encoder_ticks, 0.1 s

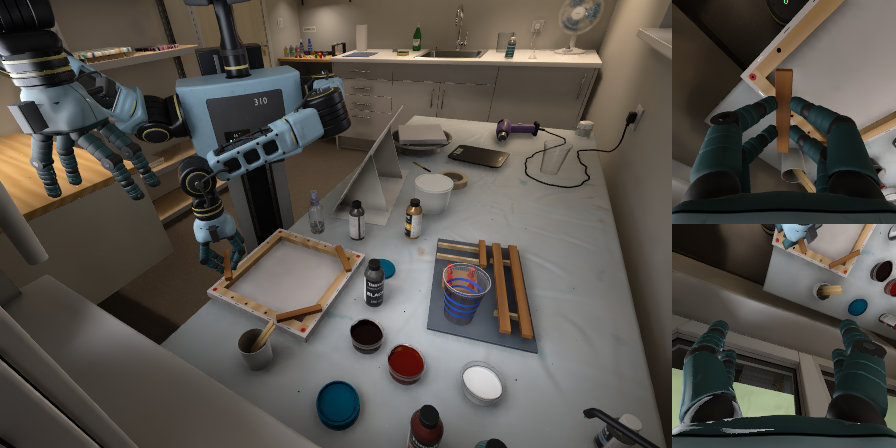R joints 142 33 -129 70 130 -100 -34, 511 -261 408, 0 0 -100, 50 87 0, 112, tips 19 -66 131, 19 66 131, -19 66 131, -19 -66 131. L joints 96 -13 -104 74 99 -78 -7, 387 -147 116, 1 1 -100, 4 100 1, 8, tips 19 12 130, 19 -13 131, -19 -13 131, -19 11 130. Torso joints 641. Base. Camera 1018 -87 602, -78 27 -57, 36 93 -6
3664,2429,583,2849,3530,909,1659,112,19,-66,131,19,66,131,-19,66,131,-19,-66,131,3138,1898,869,2889,3172,1162,1969,8,19,12,130,19,-13,131,-19,-13,131,-19,11,130,641,0,0,2048

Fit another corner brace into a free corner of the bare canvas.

3663,2428,583,2849,3530,909,1659,112,19,-66,131,19,66,131,-19,66,131,-19,-66,131,3121,1878,862,2878,3159,1176,1946,0,19,-21,107,19,36,82,-19,34,84,-19,-36,84,641,0,0,2048
